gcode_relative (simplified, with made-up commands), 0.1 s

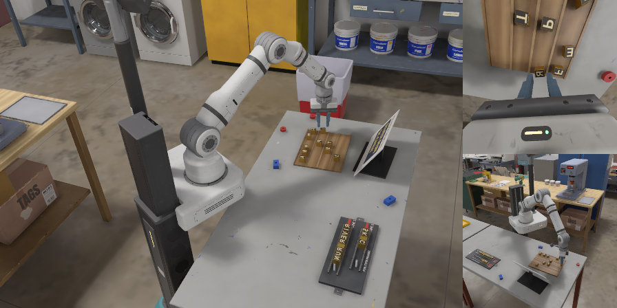R 685 7 57, 1 0 -100, -75 67 0, 27. Base. Camera -589 -1168 1244, 44 66 -61, 79 -60 -9

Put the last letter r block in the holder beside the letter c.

G91 G1 X0.2 Y0.2 Z-2.4
